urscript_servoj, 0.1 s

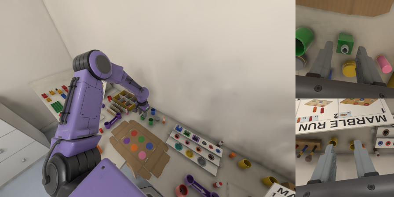R joints 170 -19 -29 112 48 -83 -22, 417 -339 319, 0 1 -100, -18 98 1, 33. L joints 136 26 0 100 -20 -43 14, 494 358 57, 0 0 -100, 8 100 0, 41. Torso joints 714. Base. Head 35 42. Camera 118 48 657, 61 43 -67, 57 -82 0
servoj([2.9601, -0.3394, -0.4987, 1.9500, 0.8336, -1.4477, -0.3873]) # right
rq_move(166) # right
servoj([2.3751, 0.4508, 0.0033, 1.7505, -0.3557, -0.7542, 0.2449]) # left
rq_move(145) # left
set_torso([0.714])
set_base([0.000, 0.000, 0.0000])
set_head([0.6098, 0.7318])

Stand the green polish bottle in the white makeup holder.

servoj([2.9618, -0.3395, -0.4994, 1.9521, 0.8332, -1.4474, -0.3888]) # right
servoj([2.3098, 0.4468, 0.0095, 1.7342, -0.3802, -0.6943, 0.2298]) # left
set_base([0.000, 0.000, -0.0002])
set_head([0.6071, 0.7323])
